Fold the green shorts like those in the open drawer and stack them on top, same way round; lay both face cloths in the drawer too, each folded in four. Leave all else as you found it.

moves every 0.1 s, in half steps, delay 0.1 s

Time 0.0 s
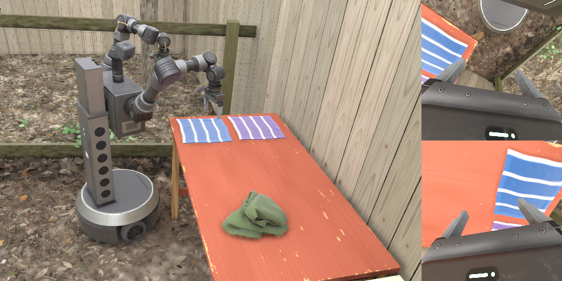C531 R518727676500600500443500582110e460663651 L443716766500600500443500582110e384652803

hold
R500498500 L500498500
R500492500e500492500 L500492500e500492500
R500482500e500482500 L500482500e500482500
R498472501e499472498 L498472501e501472502
R498464501e501466497 L498466501e501464502
R498456501e500458500 L500456500e500458500
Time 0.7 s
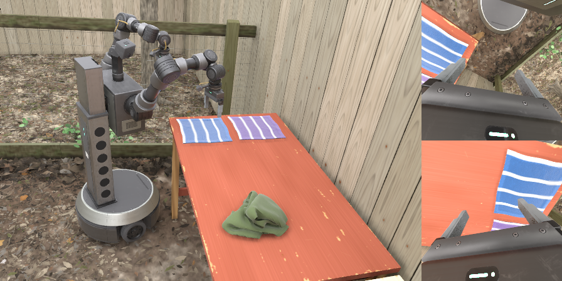C531 R518724676500600500443500583110e460660651 L443713766500600500443500582110e384649803

R500450500e499452503 L500450500e497454495
R500442500e496448509 L500442500e492452491
R500446500e497450506 L498448501e494452494
R500454500e499454503 L498454501e500454500
R500454500e500454500 L500454500e500454500
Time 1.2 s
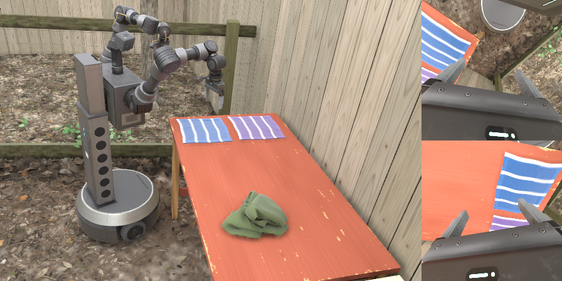C531 R518712676500600500443500582110e460648652 L443701766500600500443500582110e383637801

R500452500e500454500 L502452499e500454500
R500454500e501454497 L500456500e501454502
R498456501e501454497 L498456501e502454503
R500454500e500452500 L498452501e501452502
R500450500e499452503 L500450500e499454498
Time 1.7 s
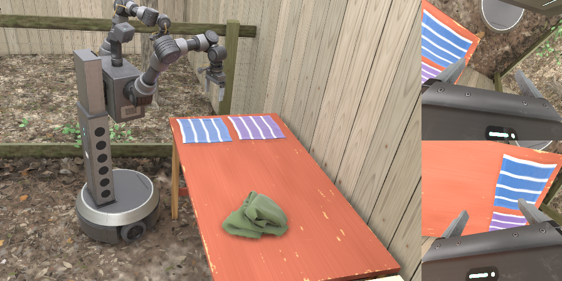C531 R518700676500600500443500583110e460637652 L443689766500600500443500582110e383626802

R500452500e500454500 L500454500e499454498
R498456501e502456499 L500456500e501456502
R500456500e500456500 L500454500e500454500
R500454500e500454500 L500454500e500454500
R500456500e502456499 L500456500e501454502
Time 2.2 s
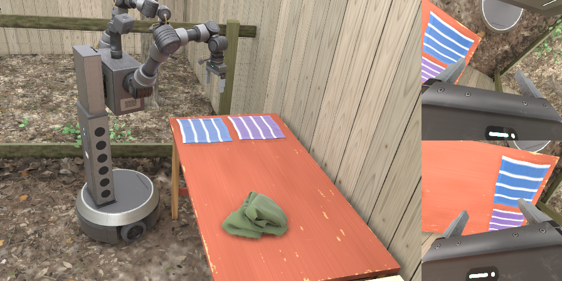C531 R518689676500600500443500582110e460625652 L443678766500600500444500583110e383615801

R498454501e500454500 L498456501e501454502
R500454500e500454500 L498456501e501454502
R500452500e500454500 L500454500e500454500
R500454500e500454500 L500454500e500454500
R500454500e500454500 L500452500e500454500
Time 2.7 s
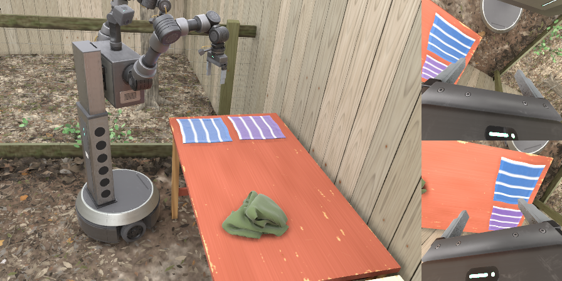C531 R518678676500600500443500582110e460614652 L443667766500600500443500582110e383603802

R498456501e500454500 L498454501e501454502
R498452501e500454500 L500454500e500454500
R500452500e500454500 L500454500e500454500
R500452500e500454500 L500454500e500454500
R500456500e500454500 L498454501e501454502
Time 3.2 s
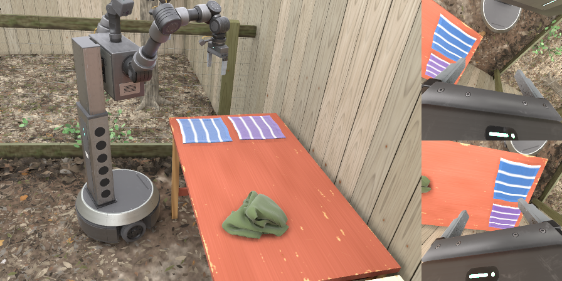C531 R518666676500600500443500582110e460603652 L443655766500600500443500582110e383592801

R500456500e500456500 L500456500e501454502
R500456500e501456497 L500456500e501454502
R498460501e501458495 L501460502e503456505
R498468501e504462491 L498468501e506458510
R500476500e503472494 L498476501e504470507
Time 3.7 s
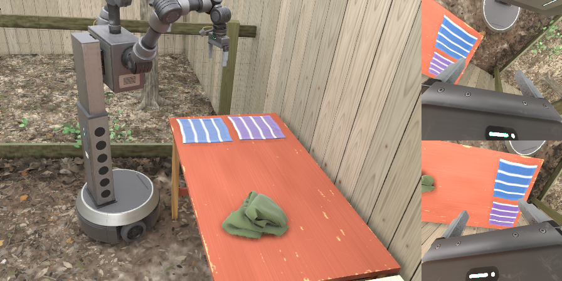C531 R518655676500600500444500583110e460591651 L443644766500600500443500583110e383581802

R500486500e501484497 L500486500e501484502
R500494500e500496500 Le499496498
L500498500
hold
hold
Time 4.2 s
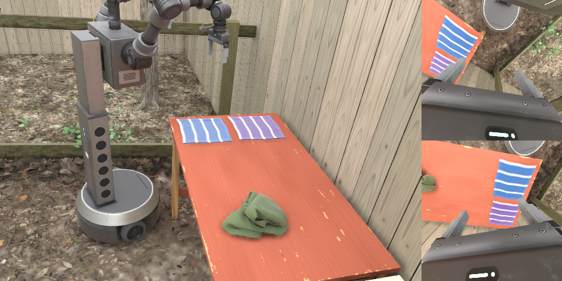C531 R518652676500600500443500582110e461588650 L444641766500600500443500582110e384577803

R499494479500514496500e484496493
R502492460497528490500e469492486
R502488445496536486500e459490485
R503488442496538486500e460490487
R503488442497538488500e468496484
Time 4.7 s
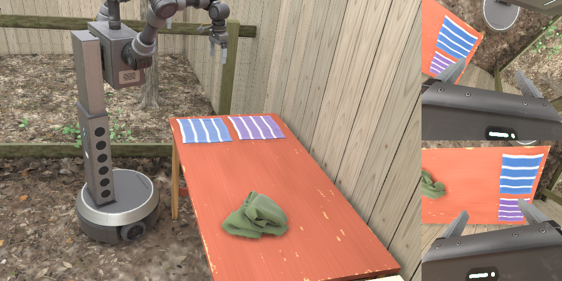C531 R519651668506600498460504591110e456587648 L443641766500600500443500582110e384576803

R504490444496538489500e475500482
R504490444495538487500e475500485
R504490444495538487500e472498488
R502488445496536486500e477500488
R501488443497536488500e482502485
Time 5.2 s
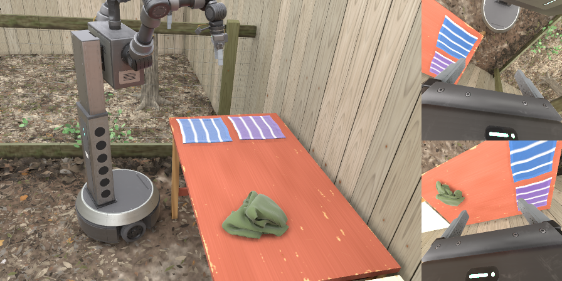C531 R520649654515598491492510599110e449586644 L444641766500600500443500582110e384577803

R501488443496538486500
R503488442495538487500
R504488444495536487500
R503488442497536488500
R501490443497538488500
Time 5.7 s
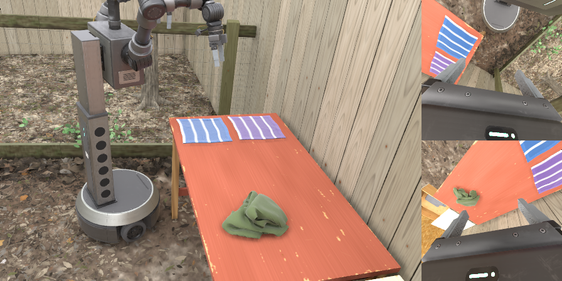C531 R521646640522596482524512596110e445587641 L443641766500600500443500582110e384576803

R500490442497538488500
R501488443495538487500e491498501
R501488443495536487500e492498502
R501488443495536487500e497498502
R500488444496538486500
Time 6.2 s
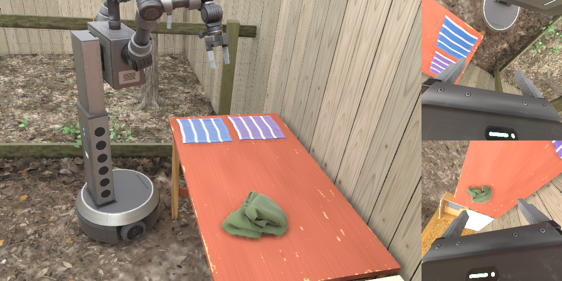C531 R521643626525593472554510583110e443588639 L443641766500600500443500583110e384576803

R500488442496538486500
R500488442496538489500
R500488442496538489500
R501488443495538487500
R500490444496536486500e508500502
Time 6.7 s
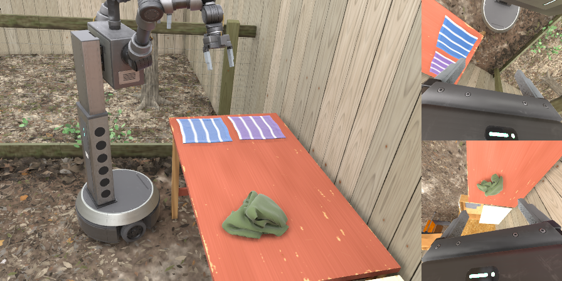C531 R521640612524589462579505561110e444588639 L443641766500600500443500582110e384576803

R499490447497534488500e508496509
R499492466498522492500e506494510
hold
R500498500
hold
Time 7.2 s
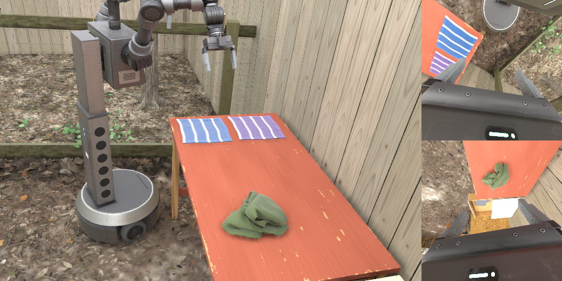C531 R521639603522587455590500544110e446588640 L443641766500600500443500582110e384576803

hold
hold
R494508534500486504500
R491518571501470509500
R487522591500462512500e474502487
R486520594500462512500e481504488
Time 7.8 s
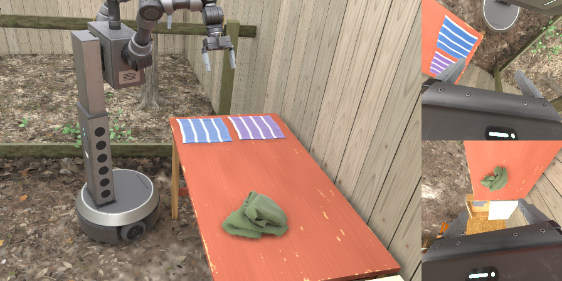C531 R521641609524587458585502553110e443587640 L444641766500600500443500582110e384576803

R486522594503460512500
R488524593503460512500
R487524591503460512500
R485522592501462513500
R486522594502462515500
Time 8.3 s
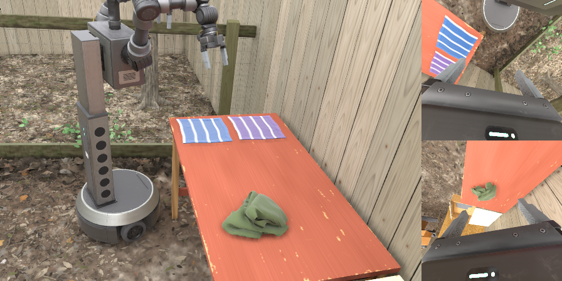C531 R517646632528590466562510577110e439588638 L443641766500600500443500582110e384576803

R487522596504460514500
R486524594503460512500
R485524592503460512500
R486524590503462512500
R485524592503460512500
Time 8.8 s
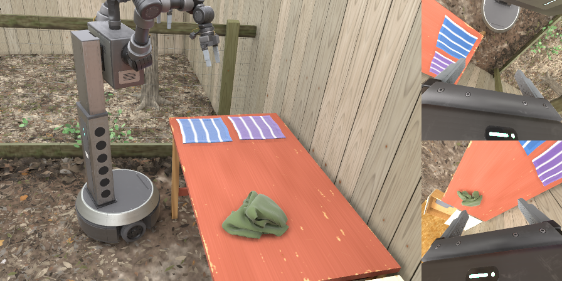C531 R514652655527593476533514593110e441587640 L443641766500600500443500582110e384576803

R486522594503460512500
R484522595502460515500e535500516
R486522594501462513500e545506513
R485524592503462512500
R487524591503460512500e543504521
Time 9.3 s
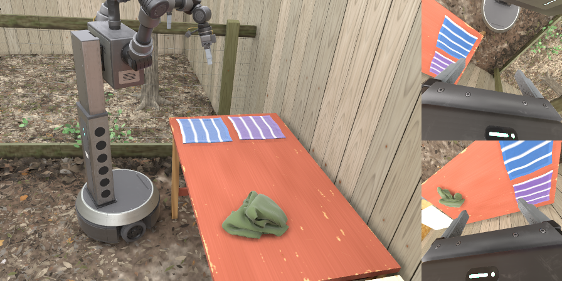C531 R510657677524596485499516599110e448586644 L443641766500600500443500582110e384576803

R484524591504460514500e553506522
R485522592503462512500e554506529
R483522594503462512500e556508532
R483524594503460512500e557510538
R484522591503460512500e561514541
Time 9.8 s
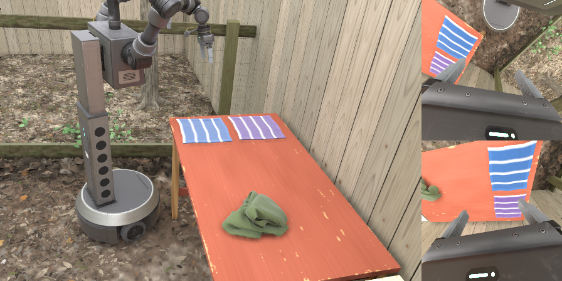C531 R506663700517598493465513593110e460587651 L443641766500600500443500582110e384576803

R486522590503462512500e561514548
R484522591501462513500e561516552
R484522591501462513500e558516559
R484522591503460512500e556518560
R484522591503462512500e551518563
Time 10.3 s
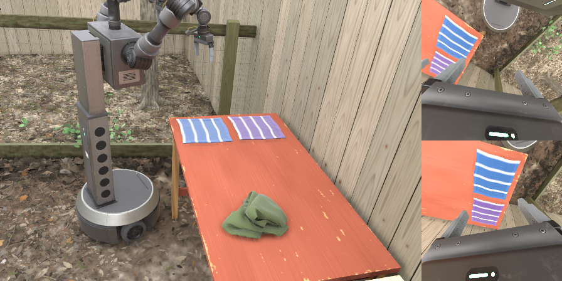C531 R502668722508600498435507576110e474590664 L443641766500600500443500583110e384576803

R483520585503464512500e545518564
R489514555502476508500e528512544
Re512506516
hold
hold
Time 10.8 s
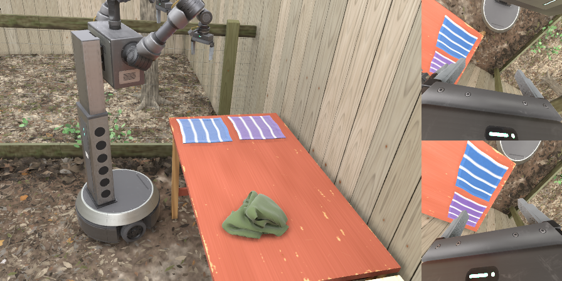C531 R499672738500600500419500558110e483593676 L444641767500600500443500582110e384576803

R499500498500500500500
R500500500
L503500505500496500500
L507500508499490498500
L510502508497484499500
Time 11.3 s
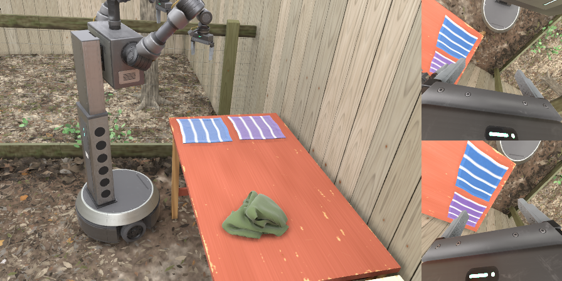C531 R499672738500600500419500558110e483593676 L444641767500600500443500582110e384576803

L514502512496476498500
L521504520495468499500
L525504527494460497500e510508524
L528508532494454497500e511508526
L533508536494446497500e514510531
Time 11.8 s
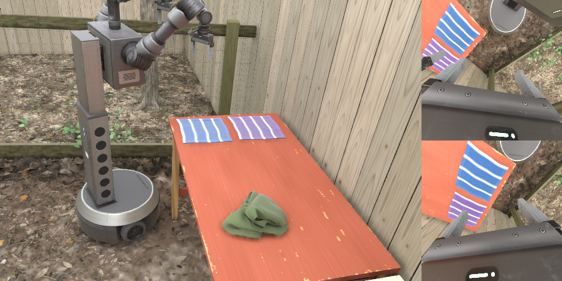C531 R499672738500600500419500558110e483593676 L448642770501600497426503567110e387578807

L535510540492440498500e521514536
L540514544490432499500e522516541
L541518550488426500500e521520543
L545522557488422503500e522522545
L544528562488418503500e524526549
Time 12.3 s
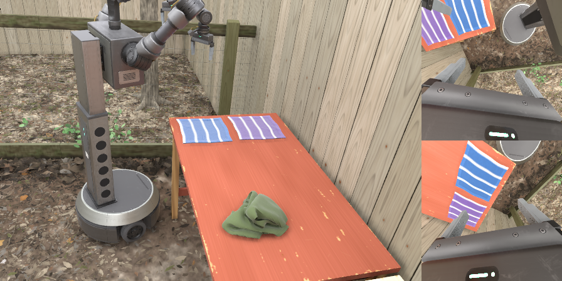C531 R499672738500600500419500558110e483593676 L457645780506599491402508520110e391581816

L544530567488412503500e523528551
L543536570487406505500e524532553
L543542577486402508500e525534555
L541548581486402508500e525536555
L540554583487398510500e522542557
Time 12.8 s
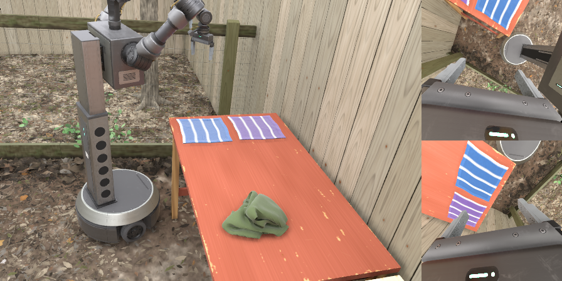C531 R499672738500600500419500558110e483593676 L468653797510599486416501446110e397589828

L535560586487394510500e521544555
L530564589487392513500e520546553
L525568590487394513500e517548553
L521572590488396514500e517550553
L513578590489396513500e516552551
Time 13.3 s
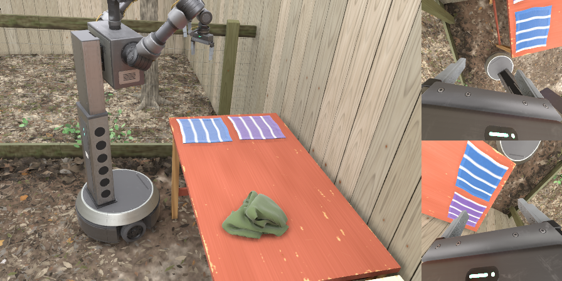C531 R499672738500600500419500558110e483593676 L476668818513598485490487401110e403600842

L508578588492396514500e512552548
L502582587492398514500e510552545
L496580584494402513500e508550542
L490584582495404515500e507552540
L487580577496408514500e506552538
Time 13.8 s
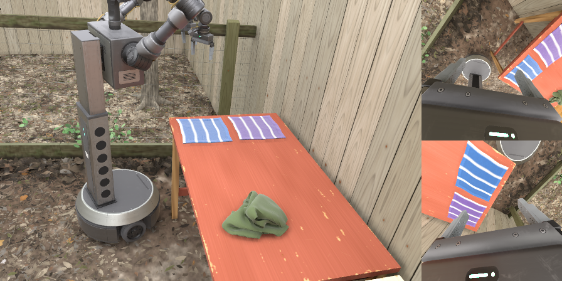C531 R499672738500600500419500558110e483593676 L478688840512599489570484431110e406613854

L483580573498412513500e504550535
L480576568500418512500e500546532
L477572563500424512500e500544528
L475566556502430511500e499540526
L474562550501436509500e498538524
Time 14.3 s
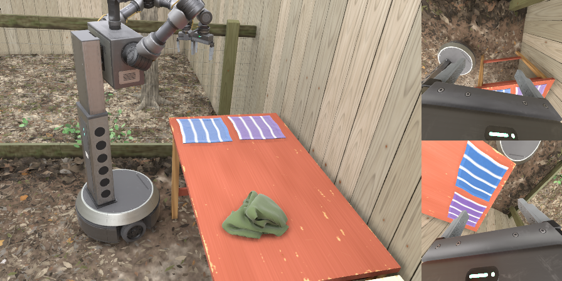C531 R499672738500600500419500558110e483593676 L474707858507600494600492497110e407625862

L473556544502442508500e496534521
L475550540504450507500e496528516
L477542532504458507500
L481532527503464505500
L484526521502472503500
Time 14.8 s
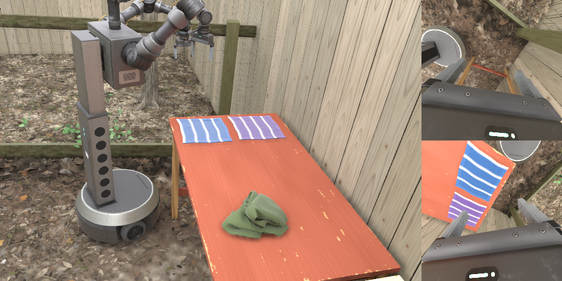C531 R499672738500600500419500558110e483593676 L468721869502600499590499543110e406633867

L488520514502480503500
L493512509501488502500
hold
hold
L499500498
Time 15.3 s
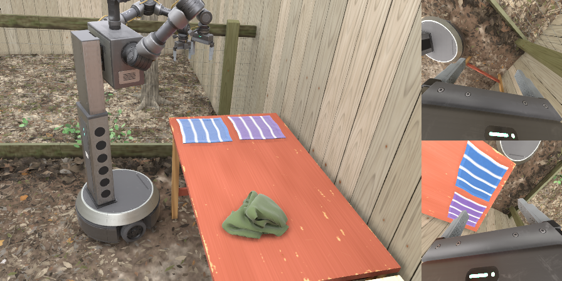C531 R499672738500600500419500558110e483593676 L465725872500600500582500557110e406637869

hold
hold
B500500499
B500500496
B500500490
B500500482
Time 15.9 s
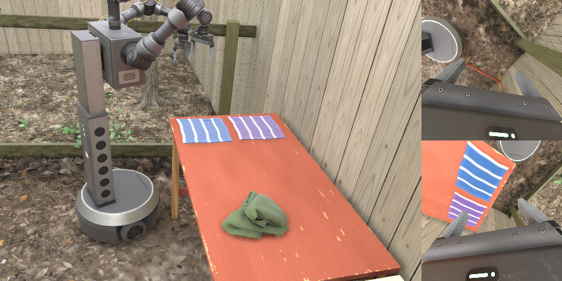C531 R499672737500600500419500559110e483593676 L466725872500600500583500556110e406637869

B500500475
B500500469
L502498496 B500500463
R499500498 B500500457
B500500451
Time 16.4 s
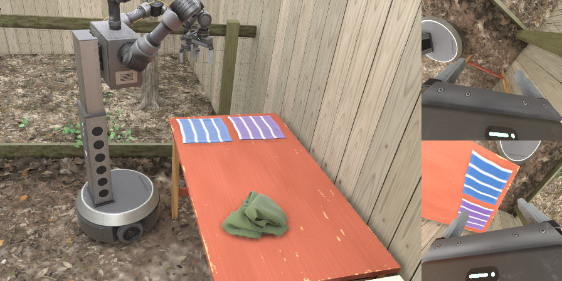C531 R499672724500600500426500567110e477593666 L480725861500600500588500547110e418637865

B500500447
B500500441
B500500437
R499500498 L500500500 B500500431
L501500497 B500500427
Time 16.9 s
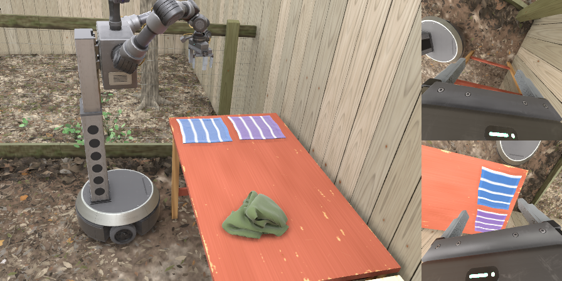C531 R494672698500600500441500581110e461593646 L503725836500600500596500528110e443637853

R498500497 B500500423
B500500421
B500500418
B500500415
B500500413
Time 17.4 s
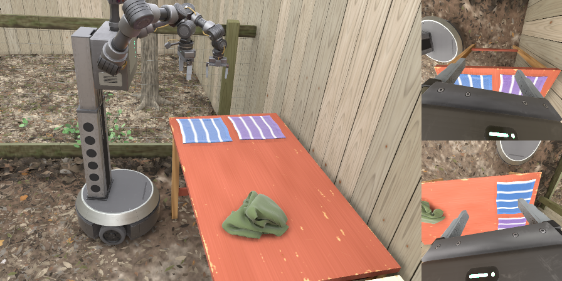C531 R478673665500600500466500594110e434593624 L526725795500600500600500500110e473637829

B500500411
B500500410
B500500409
B500500409
R498498501 B500500409
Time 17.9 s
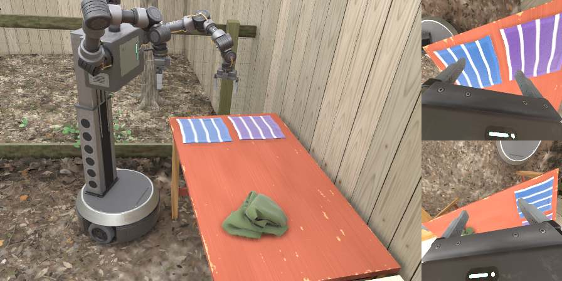C531 R451673635500600500497500600110e396593610 L537725743500600500595500469110e497637792

B500500411
B500500412
B500500414
B500500416
B500500418
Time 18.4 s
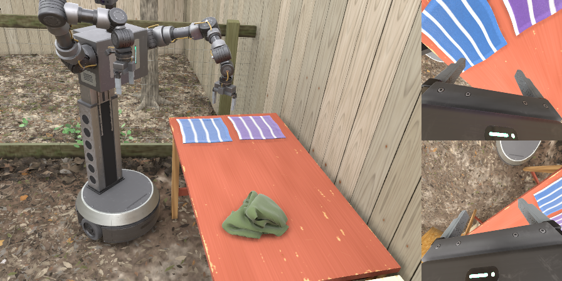C531 R416672615500600500528500596110e356593609 L531725691500600500581500441110e508637750

B500500422
B500500426
B500500429
B500500433
R501500502 B500500439
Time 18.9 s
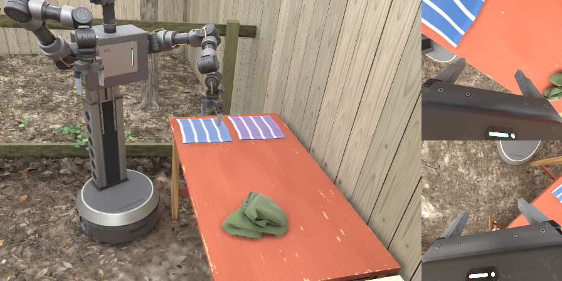C531 R382672607500600500553500585110e322593618 L513725649500600500562500421110e507637711

B500500444
L501500502 B500500449
B500500454
B500500460
L501500502 B500500466
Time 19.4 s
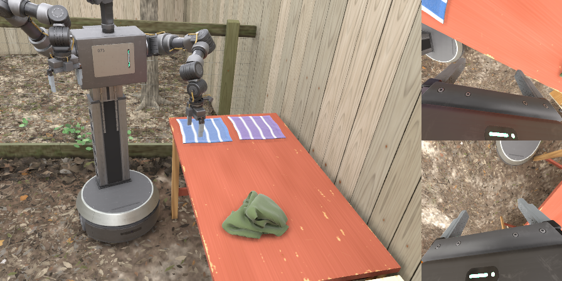C531 R358672608500600500568500573110e300593630 L495725624500600500546500411110e500637685

R503500501 B500500473
L504500502 B500500479
B500500486
R503498501 L504500502 B500500492
B501500497
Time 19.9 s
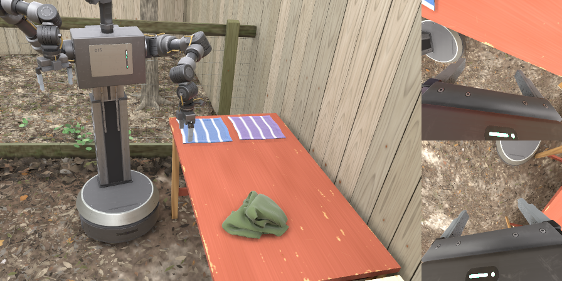C531 R348673609500600500574500568110e291593637 L486725615500600500539500408110e495637674

B505500500
R502500499 B512500501
B518500501
B524500500
B530500500
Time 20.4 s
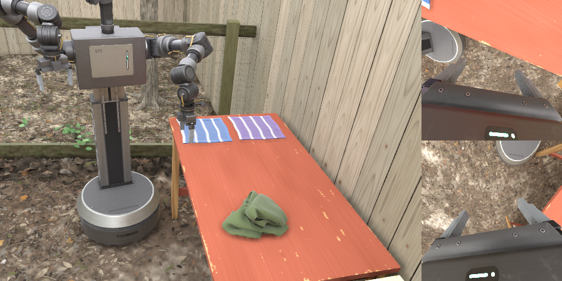C531 R350672605500600500574500568110e292593633 L488725610500600500539500408110e497637670

B537500500
B542500501
B547500500
B552500500
B556500500
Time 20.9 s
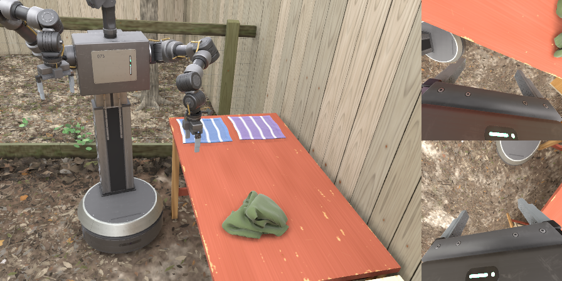C531 R358672585500600500574500568110e300593616 L496725591500600500539500408110e504637652

B560500501
B565500501
B568500500
B571500500
B574500500
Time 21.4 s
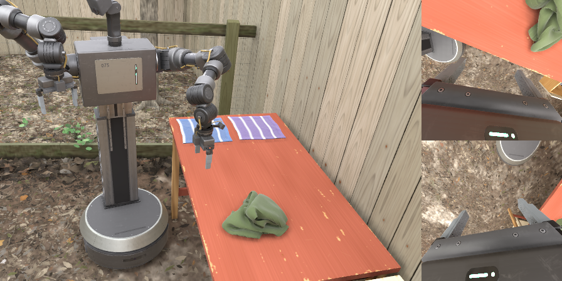C531 R371672555500600500574500568110e312593586 L509725561500600500539500408110e516637623

B575500500
B577500500
B578500500
B578500501
B578500501
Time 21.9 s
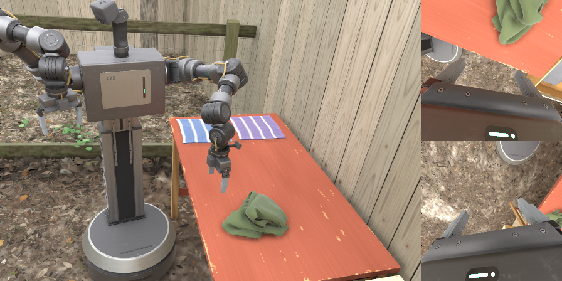C531 R386672519500600500574500568110e327593551 L524725525500600500539500408110e531637587

B576500501
B576500500
B574500500
B571500500
B570500500
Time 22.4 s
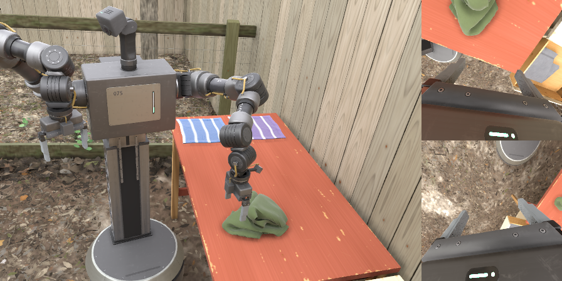C531 R401673483500600500574500568110e342593514 L539725489500600500539500408110e547637551

B566500500
B562500500
B558500500
B553500500
B548500501
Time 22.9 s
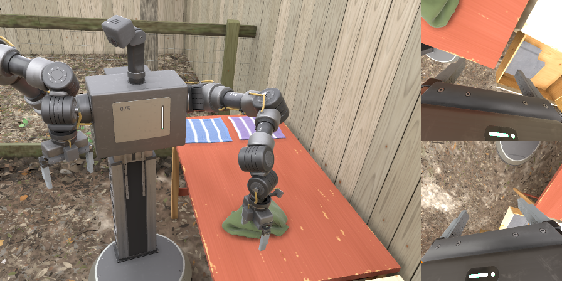C531 R414673453500600500574500568110e355593484 L552725459500600500539500408110e560637521

B543500501
B538500500
B533500500
B527500500
B520500500
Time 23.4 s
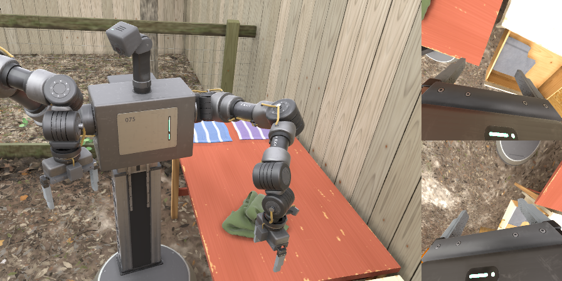C531 R422673434500600500573500568110e364593464 L560725441500600500539500408110e568637501

B513500500
B507500500
hold
hold
hold
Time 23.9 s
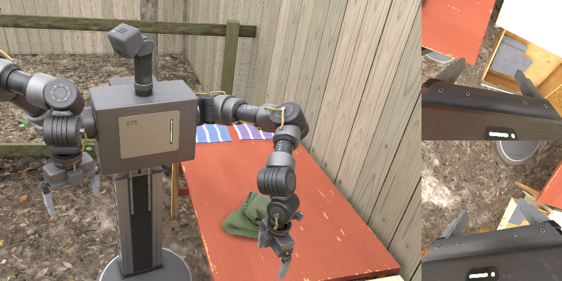C531 R424672430500600500573500568110e366593458 L562725436500600500539500408110e570637495

hold
hold
hold
B500500506
B500500516
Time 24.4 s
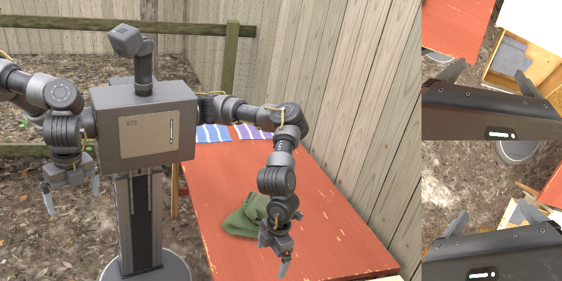C531 R424672430500600500573500568110e366593458 L562725436500600500539500408110e570637495

B500500529
R505500501 L504500502 B500500541
B500500552
L505500504 B500500561
R503498501 B500500568
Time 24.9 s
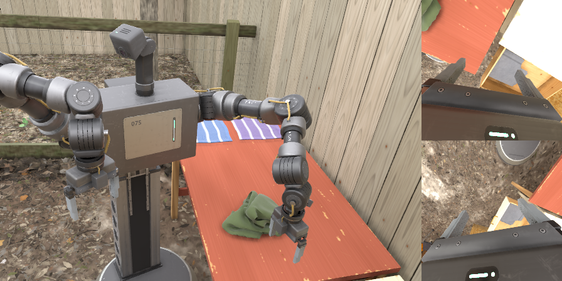C531 R441673428500600500564500577110e378593449 L576725453500600500551500414110e577637509

B500500576
R501498502 L501500502 B500500579
Re501506495 B500500582
B500500583
B500500583
